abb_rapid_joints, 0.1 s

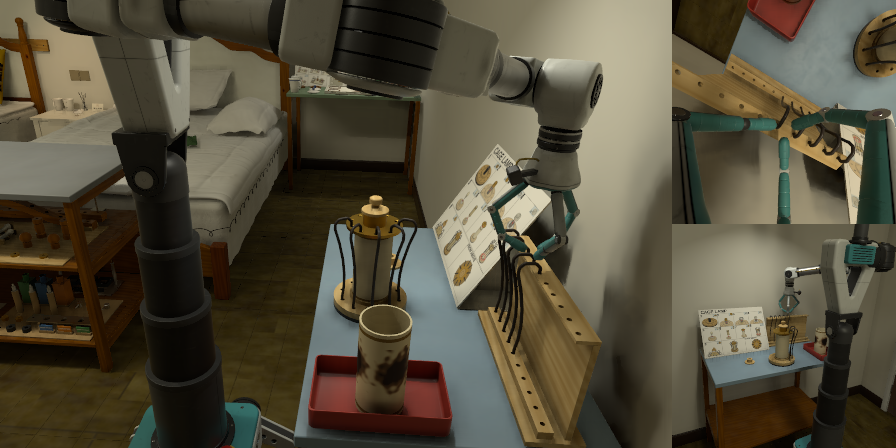R joints 83 27 -97 79 86 -79 -35, 666 -132 209, 0 0 -100, 3 100 0, 23, tips 0 -18 168, 15 9 167, -15 9 168. Torso joints 492. Base. Camera 338 -847 601, 0 91 -42, 100 2 2
MoveAbsJ [83.3,27.0,-97.3,79.4,85.6,-78.7,-35.0], vmax, fine, tool0;
g_MoveTo 22.5;
Set_thumb [0.0,-18.0,168.0];
Set_index [15.3,8.8,167.2];
Set_middle [-14.9,8.8,167.7];
Set_torso [491.7];
Set_base [0.0,0.0,0.0];

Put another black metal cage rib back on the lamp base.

MoveAbsJ [83.0,27.0,-97.5,79.6,85.1,-78.3,-34.9], vmax, fine, tool0;
g_MoveTo 22.8;
Set_thumb [0.0,-18.6,167.7];
Set_index [15.3,8.7,167.4];
Set_middle [-14.9,8.8,167.5];
